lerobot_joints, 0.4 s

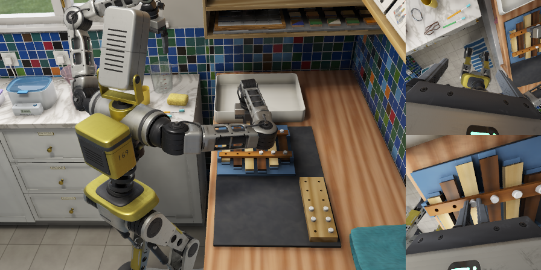R joints 78 45 -78 93 -98 93 13, 484 -218 65, 1 0 -100, 57 -82 0, 15. L joints 156 26 -111 88 147 -105 58, 322 112 427, 0 0 -100, 0 -100 0, 110. Torso joints 405. Base. Camera -727 -1005 1132, 61 52 -60, 62 -78 -6
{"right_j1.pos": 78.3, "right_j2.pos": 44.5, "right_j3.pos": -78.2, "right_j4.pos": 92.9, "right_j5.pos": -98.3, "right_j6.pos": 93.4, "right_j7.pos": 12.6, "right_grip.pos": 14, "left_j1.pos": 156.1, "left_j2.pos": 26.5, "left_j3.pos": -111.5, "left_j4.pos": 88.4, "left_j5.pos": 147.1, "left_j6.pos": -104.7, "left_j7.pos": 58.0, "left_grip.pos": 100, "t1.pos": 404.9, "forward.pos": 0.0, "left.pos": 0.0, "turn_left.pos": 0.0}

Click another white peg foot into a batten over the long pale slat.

{"right_j1.pos": 78.3, "right_j2.pos": 44.5, "right_j3.pos": -78.2, "right_j4.pos": 92.9, "right_j5.pos": -98.3, "right_j6.pos": 93.3, "right_j7.pos": 12.6, "right_grip.pos": 27, "left_j1.pos": 156.1, "left_j2.pos": 26.5, "left_j3.pos": -111.5, "left_j4.pos": 88.5, "left_j5.pos": 147.1, "left_j6.pos": -104.6, "left_j7.pos": 58.0, "left_grip.pos": 100, "t1.pos": 405.1, "forward.pos": -0.1, "left.pos": 0.0, "turn_left.pos": 0.0}
